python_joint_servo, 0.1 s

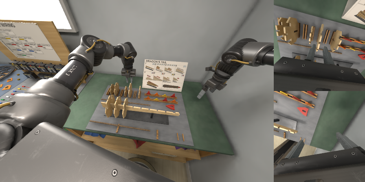R joints 110 18 -128 70 -66 28 -84, 641 -260 284, 0 0 -100, 71 -70 0, 110. L joints 97 18 -126 54 -66 25 -39, 668 294 197, 1 0 -100, 20 -98 0, 26. Torso joints 884. Base. Camera 126 27 729, 63 23 -74, 34 -94 0
right.servo_j([1.922, 0.321, -2.237, 1.218, -1.156, 0.496, -1.470])
right.gripper.move(0.110)
left.servo_j([1.699, 0.309, -2.194, 0.939, -1.143, 0.430, -0.682])
left.gripper.move(0.026)
torso.move(0.884)
base.move(0.000, 0.000, 0.000)

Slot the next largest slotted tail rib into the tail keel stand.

right.servo_j([1.925, 0.322, -2.235, 1.223, -1.158, 0.496, -1.468])
left.servo_j([1.651, 0.284, -2.196, 0.866, -1.136, 0.431, -0.713])
base.move(0.000, 0.000, -0.001)
